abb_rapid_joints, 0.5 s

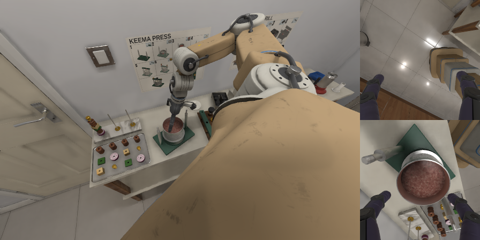R joints 97 72 -115 127 -63 -14 23, 311 -371 157, 18 9 -98, -45 89 0, 104, tips 0 -62 148, 0 59 149. L joints -24 140 16 110 -56 36 -130, 345 417 345, 0 0 -100, 0 -100 0, 126, tips 0 75 146, 0 -74 147. Torso joints 650. Base. Head -56 52. Camera 56 -63 663, 34 -51 -79, -83 -56 0
T_ROB_R: MoveAbsJ [97.2,72.3,-115.0,126.7,-62.8,-14.1,23.4], vmax, fine, tool0;
T_ROB_R: g_MoveTo 103.9;
T_ROB_R: Set_thumb [0.0,-61.5,147.6];
T_ROB_R: Set_index [0.0,59.0,148.7];
T_ROB_L: MoveAbsJ [-23.7,140.2,16.4,110.2,-56.2,35.6,-130.3], vmax, fine, tool0;
T_ROB_L: g_MoveTo 126.1;
T_ROB_L: Set_thumb [0.0,74.6,146.0];
T_ROB_L: Set_index [0.0,-74.1,146.5];
Set_torso [650.0];
Set_base [0.0,0.0,0.0];
Set_head [-56.2,51.7];

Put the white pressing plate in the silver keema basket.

T_ROB_R: MoveAbsJ [102.5,66.6,-118.2,108.0,-61.1,-3.0,13.2], vmax, fine, tool0;
T_ROB_R: g_MoveTo 101.4;
T_ROB_R: Set_thumb [0.0,-59.3,147.0];
T_ROB_R: Set_index [0.0,57.3,147.7];
T_ROB_L: MoveAbsJ [-23.0,140.4,16.4,110.1,-56.6,36.4,-130.5], vmax, fine, tool0;
Set_torso [645.2];
Set_base [0.1,0.2,0.0];
